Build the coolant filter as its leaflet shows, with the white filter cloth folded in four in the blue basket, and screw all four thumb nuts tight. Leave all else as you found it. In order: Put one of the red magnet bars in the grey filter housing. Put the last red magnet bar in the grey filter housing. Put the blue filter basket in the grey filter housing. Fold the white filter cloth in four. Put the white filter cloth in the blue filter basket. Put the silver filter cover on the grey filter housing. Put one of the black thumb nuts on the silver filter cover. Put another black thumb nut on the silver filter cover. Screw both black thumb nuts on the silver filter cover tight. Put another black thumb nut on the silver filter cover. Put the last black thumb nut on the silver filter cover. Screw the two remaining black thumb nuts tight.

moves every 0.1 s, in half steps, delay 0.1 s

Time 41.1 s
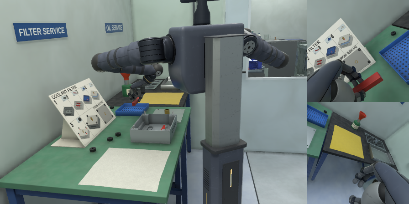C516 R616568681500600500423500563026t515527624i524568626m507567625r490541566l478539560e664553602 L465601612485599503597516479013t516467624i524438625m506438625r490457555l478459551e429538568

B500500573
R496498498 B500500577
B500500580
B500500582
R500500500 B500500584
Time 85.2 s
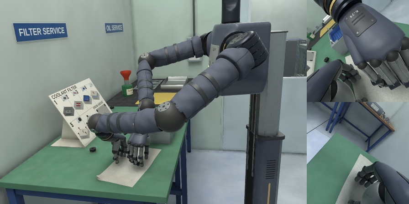C516 R479631488500600499463499407042t515518625i521575625m504575625r488576622l472578609e488543581 L455631496501600501464501407042t515481624i521425626m504425625r488424622l473422609e506565434

R502508500 L502508502
L502504500
R500504500
hold
Li500499499
Rt501506500i500496500m500496500r500495499l500496500 Lt500495500i500505499m500504500r500504500l500504500
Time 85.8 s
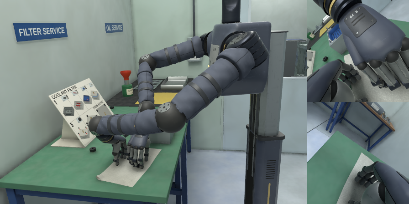C516 R479633488500600499463499407042t515518625i521575625m504575625r488576622l472578609e488544580 L455633496500600501464501407042t515482624i521425625m504425625r488424622l473422609e506566434

Ri500495500m500495500r500494499l500495500 Li500505500m500505500r500505500
Rt500506500i500495500m500495500l500495500 Lt500495500m500505500r500505500l500504500
Rt500506500i500495500m500495500r500496500l500495500 Lt500496500i500504500m500505500r500505500l500505500
Rt500505500i500495500m500495500r500496500l500495500 Lt500496500i500505500m500505500r500505500l500505500
Rt500506500i500495500m500495500r500496500l500495500 Lt500496500i500505500m500505500r500505500l500505500
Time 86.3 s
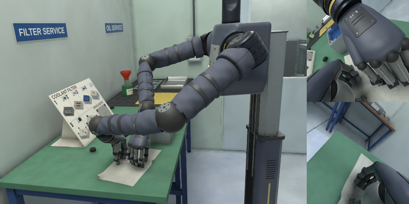C516 R479632488500600500463499407029t515524625i521569626m504568625r488569621l472571609e488544580 L455633496500600501464501407030t515477624i521431625m504432625r488431622l472429609e506566434

Rt500506500i500495500m500495500r500496500l500495500 Lt500496500i500505500m500505500r500505500l500505500
Rt501506500i500495500m500495500r500496500l500495500 Lt500495500i500505500m500505500r500505500l500505500
Rt501506500i500494500m500495500r500496500l500495500 Lt500495500i500505500m500505500r500505500l500505500
Rt501507499i500494500m500495500r500496500l500495500 Lt500495500i500505500m500505500r500505500l500505500
Rt500507499i500494500m500495500r500496500l500495500 Lt500495500i500505500m500505500r500505500l500505500
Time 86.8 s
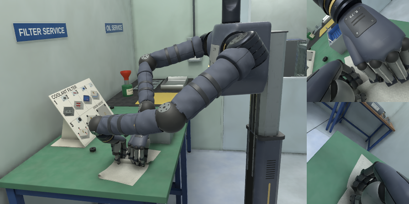C516 R479632488499600500463499407014t515531625i521560626m504561625r488562621l472563609e488544580 L455633496500600501464501407017t515471625i521439625m504439625r488439622l472437609e506566434

Rt500506500i500494500m500495500r500496500l501495500 Lt500495500i500505500m500505500r500505500l500506500
Rt500505500i500494500m500495500r500496500l501495500 Lt500494500i500505500m500505500r500505500l500506500
Rt501505500i500494499m500495500r500496500l500495500 Lt500494500i500506500m500505500r500506500l500506500
Rt501506500i500493499m500494500r500496500l500495500 Lt500493500i500506500m500506500r500506500l501506500
Rt501507500m500494500r500496500l500495500 Lt500493499i500507499m500506499r500506500l501506500
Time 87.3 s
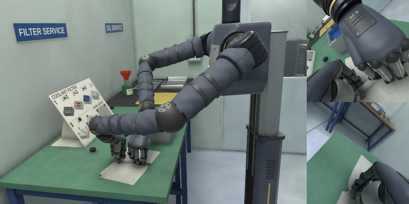C516 R479632488499600499463499407000t514538625i521552626m504554626r488556621l472555609e488544580 L455633497500600501464501407004t515465625i521445626m504446626r488448622l472446609e506566434

R500506502500500498500t501503499m500493499r500495500l500495500 Lt500491499i500508498m500506499
R500506502t501509497m501497498r500493500 Li500505498m500504499
Rt502516494i499492497m501495497 Lt500488496i499507497m500503498
Rt502523492i498489496m501494497 L498506498t501481493i499511496m500505497
Rt502523492i498488496 Lt502476491i498513495m501507497
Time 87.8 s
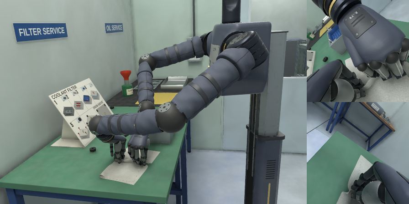C516 R479632488500600499463499407000t515538625i522551626m504552626r488548622l472549609e488544580 L455632496500600501464501407000t515464626i521449626m504448626r488453622l473451609e506566434

Lm501507497
hold
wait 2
R500498500 L498498498
R502490500 L498490498
R502480500 L498478498
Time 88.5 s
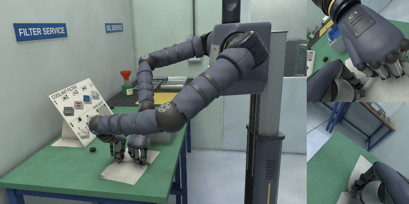C516 R479631488500600499463499407000t514539626i521551626m504551626r488548622l472549609e488543581 L455632496500600501464501407000t515464626i519449626m504449626r488453622l473451609e506566434

R502470500 L498470500
R500472500 L500472500
R502480500 L500478500
R500490500
R500496500
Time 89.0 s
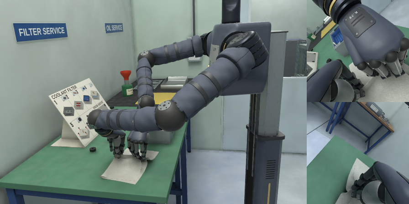C516 R479626488500600499463499407000t514539625i521551626m504551626r488548622l472549609e487540582 L455626496500600501464501407000t515464626i519449626m504449626r488453622l473451609e506564432

L500500500
hold
hold
hold
R500500500
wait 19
R500484500 L500484500
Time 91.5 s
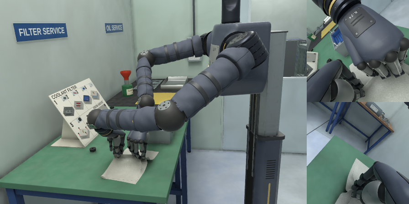C516 R479626488500600499463499407000t514539625i521551626m504551626r488548622l472549609e487539582 L455626496500600501464501407000t515464626i519449626m504449626r488453622l473451609e506564432

R500464500e495470506 L500464500
R502442500e493450505 L500440500e492472483
R502426500e493438505 L500426500e490466481
R502418500e497434508 L500420500e490464481
R502420500e499436508 L502420502e495482491
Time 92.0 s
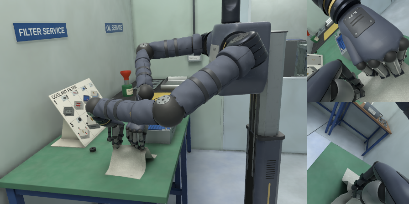C516 R479610488500600499463499407000t514540625i521551626m504551626r488548622l472549609e486527583 L455611496500600501464501407000t515464626i519449626m504449626r488453622l473451609e504557428

R502420500e501434506 L500418500e491468489
R500420498e505434507 L500418500e489460489
R500420500e507436507 L500418500e489458489
R502420500e509440509 L500420500
R500418500e511444507 L500420500
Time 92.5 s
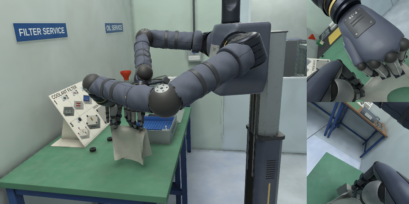C516 R479591488500600499463499407000t514540625i521551626m504551626r488548622l472549609e486513585 L455591496500600501464501407000t515464626i519449626m504449626r488453622l473451609e503550425

R500418500e513446507 L500418500
R502420500e515448510 L500418500
R502422500e515454510 L500422500
R500436500e513464511 L500436502
R500454500 L500454502
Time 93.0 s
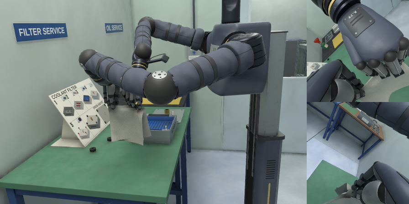C516 R479570488500600499463499407000t514540625i521551626m504551626r488548622l472549609e490499588 L455570496500600501464501407000t515464626i519449626m504449626r488453622l473451609e500541424

R500476498 L500476500
hold
R500500500
hold
hold
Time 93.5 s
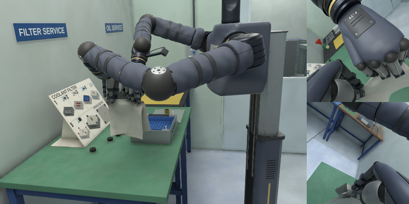C516 R479566488500600499463499407000t514540625i521551626m504551626r488548622l472549609e491496588 L455566496500600501464501407000t515464626i519449626m504449626r488453622l473451609e499538425

B500500498
B499500489
B497500474
L500500504 B494500458
R501500506 B493500445
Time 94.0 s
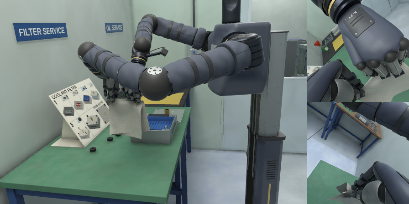C516 R479566492500600500459500409000t514540625i521551626m504551626r488548622l472549609e494496591 L454566502501600501460501409000t515464626i519449626m504449626r488453622l473451609e497538428

B492500434
L501498506 B491501427
B490501423
R502498500 B490501423
B490501426
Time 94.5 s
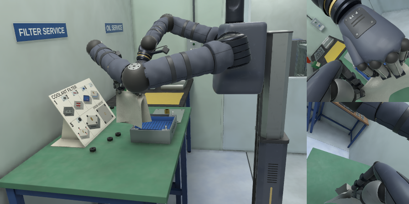C516 R480566520500600499438499421000t514540625i521551626m504551626r488548622l472549609e517496611 L459566535501600501439501421000t515464626i519449626m504449626r488453622l473451609e482538451

B491501432
B492500441
B494500455
R498502496 B496500469
L496500496 B498500485
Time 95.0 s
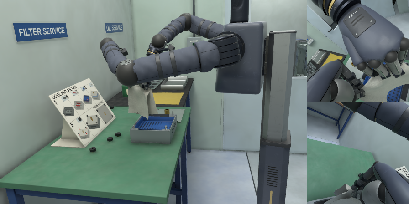C516 R487566542500600499423499436000t514540625i521551626m504551626r488548622l472549609e544496624 L469566561501600500424501436000t515464626i519449626m504449626r488453622l473451609e474538476

R497500494 L497500494
hold
hold
R502500500 L500500500
hold
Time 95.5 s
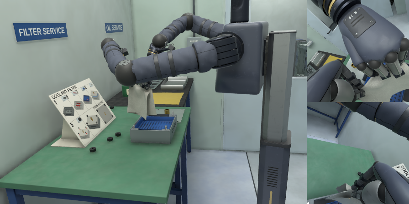C516 R487566543500600499422500437000t514540625i521551626m504551626r488548622l472549609e547496625 L469566562501600501423501437000t515464626i519449626m504449626r488453622l473451609e473538478

hold
hold
hold
hold
hold
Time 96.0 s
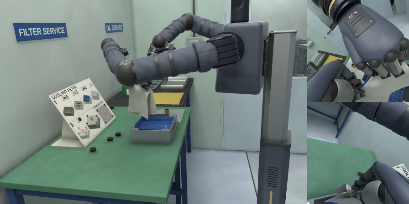C516 R487566543500600499422499437000t514540625i521551626m504551626r488548622l472549609e546496625 L469566562501600500423501437000t515464626i519449626m504449626r488453622l473451609e473538478

R505508490500492500500 L501508486500492500500
R510520479500482500500 L499520468500482500500
R516532463500472500500 L498532443500472500500
R519540452500466500500 L497540427500466500500
R519546450500462500500 L500544422500462500500
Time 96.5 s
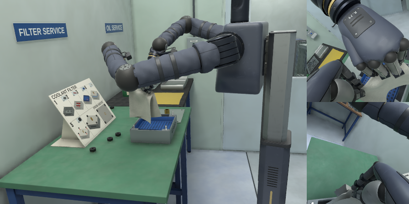C516 R489571538500600499433499426000t514540625i521551626m504551626r488548622l472549609e544500624 L469571554500600500433500426000t515464626i519449626m504449626r488453622l473451609e474541469

R521546452500460500500 L502544422500460500500
R521546456500460500500 L504546424500460500500
R520544460500462500500e474550475 L505546430500462498500
R522542486498466500500e492546499 L510542459500468498500
R522538520498474500500t503521492 L514536497500474500500
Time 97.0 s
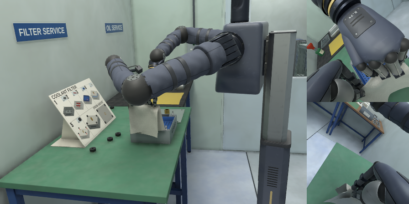C516 R494583526500600500463500407000t514540625i521551626m504551626r488548622l472549609e537513618 L470583534501600500463501407000t515464626i519449626m504449626r488453622l473451609e483545441

R522530561498486500500 L517528546500484500500e492510521
R522522585 L522522579
R521526589496500502500 L521526587496500502500
R518536578494500501500 L518536578492500503500
R517544570492500501500e555538554 L517542570492500503500
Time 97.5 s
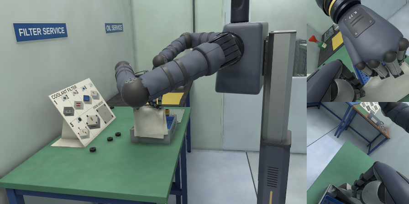C516 R500591543499600497471497404000t514540625i521551626m504551626r488548622l472549609e545522630 L475591549500600499472499404000t515464626i519449626m504449626r488453622l473451609e481549447

R515546566492500501500 L515544568492500503500
R516546564490500503500 L515544566492500503500
R516544564490500503500 L516544562490500503500
R514540558490500501500 L514540556490500503500
R513538550492500501500 L511536549492500503500
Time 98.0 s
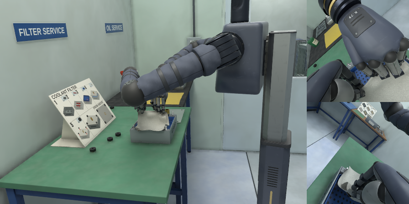C516 R504603560497599488472488405000t514540625i521551626m504551626r488548622l472549609e560534643 L479603566498599489472489404000t515464626i519449626m504449626r488453622l473451609e478554468

R509536545492500501500 L510534543492500503500
R510534543490500503500 L510534543492500503500
R510534543490500503500e543532512 L511532545490500503500
R512534543490500501500e539528510 L512532543490500503500
R508528537492500501500 L509526535494500503500
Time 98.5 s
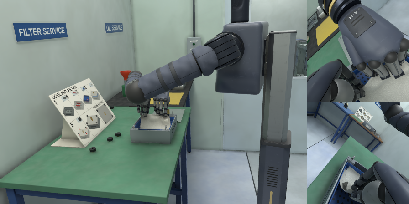C516 R506612572495598479472479406000t514540625i521551626m504551626r488548622l472549609e573545648 L482612578496598480473480406000t515464626i519449626m504449626r488453622l473451609e480557485

R506520525494500501500 L506520525496500502500
R503510510
L500502502
hold
L500500500
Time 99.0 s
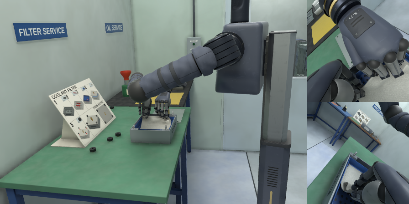C516 R508616576495597476473475407000t514540625i521551626m504551626r488548622l472549609e578549648 L482616582495597477473477407000t515464626i519449626m504449626r488453622l473451609e481558492

hold
Rt503520493i499489496m501495497l500501500 Lt502478492i501511496m500505497l499499500
Rt502509496i500498498m500502498r499507501l499506501 Lt501488496i501502499m500498499r499493500l498493501
Rt502494499i500510500m500509499r500512500l499513501 Lt500503498i501490500m500491499r499485500l499485501
Rt501486499i500514499m500514499r500515500l500520500 Lt499510499i500485501m500486500r500484500l500484500
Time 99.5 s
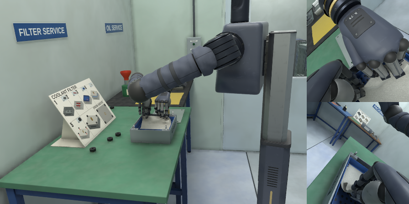C516 R508616576495597476473475407000t513540625i521552626m504553625r487551622l471553610e578549648 L482616582495597477473477407001t516464626i521449626m504447626r487449622l471447610e481558492

Rt502484500i500516500m500512500l501514499 Lt499512499i500484499m500488500r501490500
Rt500490500i500510499m500508500r500508500 Li500490499m500492500r500492500l501494499
Rt500497500r500505500 Lt500503500l501496499
Ri500500499 Lr500497500
Rt500501500r500502500 Li500501500
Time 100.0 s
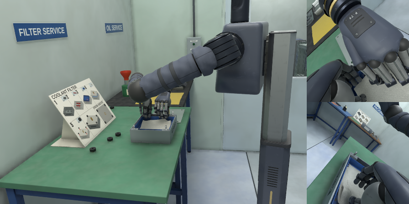C516 R508616576495597476473475407027t515526624i521568625m504567625r488567622l472569609e578549648 L482616582495597477473477407027t515474624i521432625m504433625r487432622l472431609e481558492

Li500501500
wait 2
L502490504
R500498502 L503478508e495482510
R502490504 L501462510
R503480508 L496452500
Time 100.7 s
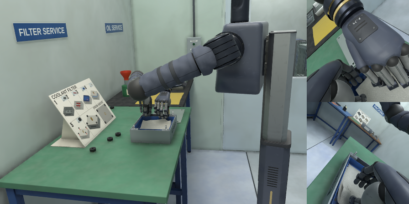C516 R507615576495597476472475407026t515526624i521567625m504568625r487568622l472569609e578549648 L483613583495597477473477407026t515474624i521433625m504432625r488432622l473430609e481556493

R505464513 L483450468
R508452521 L466454434
R520454540 L457462413
R532466558e556474524 L455468409
R536488558e549484517 L457472411
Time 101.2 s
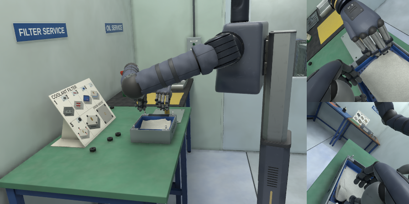C516 R511605583494597476472475407026t515526624i521567625m504568625r488568622l472569609e583544652 L475601569495597478473477406026t515474624i521433625m504432625r488432622l473430609e477551482

R529504547e537494510 L460474416
R515508528 L465482430
R503504508 L473490447498500500500
L485494470
hold
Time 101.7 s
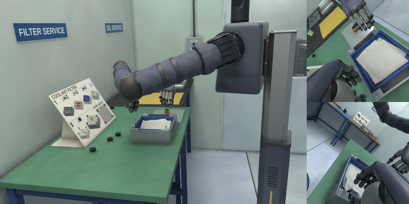C516 R516605592495597476472475407026t515526624i521567625m504568625r488568622l472569609e592542654 L467596551495597478473477406026t515474624i521433625m504432625r488432622l473430609e476548464

hold
hold
hold
hold
Rt500499500i500502501
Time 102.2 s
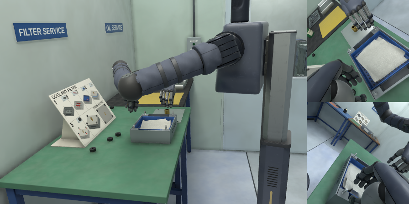C516 R516606592495597476472475407026t515526624i521567625m504568625r488568622l472569609e591542654 L466596551495597477473477407026t515474624i521433625m504432625r488432622l473430609e476547463

Rt500491502i501511503m500506502r500495497l501499500
Rt500477502i501523503m501519503r501481485l503487495
Rt500468500i502532499m502529502r502471464l506473480
Rt500473497m502530498r502480455l506473462
Rt500483496i501514496m502520497r501493464l501485460
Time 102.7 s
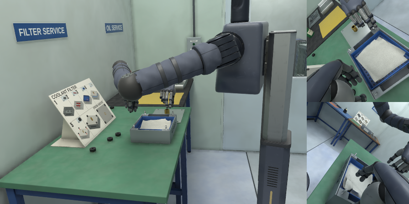C516 R516606592495597476472475407081t515499626i523597627m505592628r489541594l478547595e591542654 L466596551495597477473477407026t515474624i521433625m504432625r488432622l473430609e476547463

Rt500493498r500500484l502497476
Rr500502495l500502491
Rm500501500r500501497l501500496
Rr500500498l500501497
R501500506502502500500t500512501i501494500m500491500r500500498l501500498 L495500491
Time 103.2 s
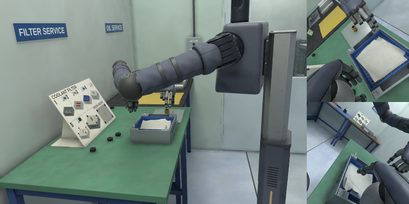C516 R516606592495597476472475407096t515488623i523602626m507606625r490540567l478539561e591542654 L466596551495597477473477407026t515474624i521433625m504432625r488432622l473430609e476547463

R502500520504506500500i501490500m500488500 L488500477
R502500536504510498500t500513501m500488500 L478500458
R503502551506514497500t500512500i500491499m500488500 L470500441e507488450
R504504561508516497500t500513500i500489500m500488500 L468500436
R504506563510516497500t500512500i500489500m500488500 L475498449
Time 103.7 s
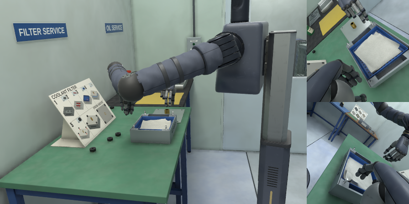C516 R516606601494598480464479409068t515506625i524588625m506589625r490540566l479539560e595541655 L461596541495597477473477407026t515474624i521433625m504432625r488432622l473430609e477546457

R502508564508516497500t500501500i500499500m500499500 L485500468
R500512564508516497500t500505500i499498500m500498500r500500499l500500499e518488504 L493500487
R498514564508516497500t500501500i500496500m500496500r501500500e514488503
R496516564508516497500t500503500i500495500e508490503
R496520560509518495500t500499500i500499500m500499500r500500501e506498501
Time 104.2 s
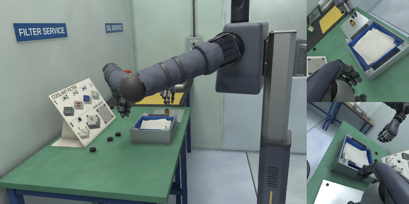C516 R516609620495599489449488415049t515515625i524579626m506579625r491540566l479539559e601538656 L458596535495597477473477407026t515474624i521433625m504432625r488432622l473430609e479545451

R492522558511520495500t500507499i500497499m500497499r499500499e502498500
R489528553511520495500t500502500i500498500m500498500r499500500l500500501
R483532545509518495500t500505500i500497500m500497500l501500500
R483532532509518495500t500499500i500500501m500499500l500500501
R484528518506514497500i500501500
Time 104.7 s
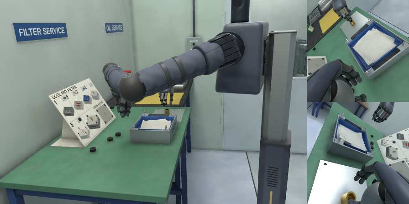C516 R513617633499600498435498424042t515519624i524576626m506576625r490540566l479539559e599539656 L458596535495597477473477407026t515474624i521433625m504432625r488432622l473430609e479545451

R491518507504508498500t500498500i500501500
R498508502502504498500
Rl501500500
hold
hold
R500506500
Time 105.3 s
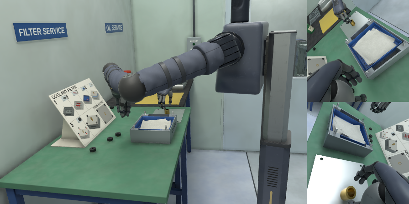C516 R512619634500600500432500427045t515517624i524577626m506576625r490540566l479539560e597539656 L458596535495597477473477407026t515474624i521433625m504432625r488432622l473430609e479545451

R500514500
R500524500
R500528500
R500532500
R500530500
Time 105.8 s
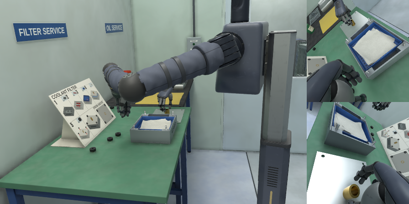C516 R511626634500600500432500427045t515517624i524577626m506576625r490540566l479539560e596542655 L458596535495597477473477407026t515474624i521433625m504432625r488432622l473430609e479545451

R500524500
R500516500
R500508498
hold
R500500500
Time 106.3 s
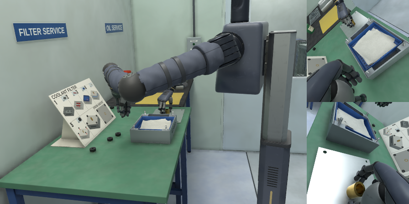C516 R512630634500600500432500427045t515517624i524577626m506576625r490540566l479539560e595545654 L458596535495597477473477407026t515474624i521433625m504432625r488432622l473430609e479545451

hold
Rt500504500i500495500m500496500
Rt500505500
Rt500505500i500495500m500496500
Rt500504500i500494500m500496500
Rt500504500i500494500m500496500
Rt500504500i500494500m500496500
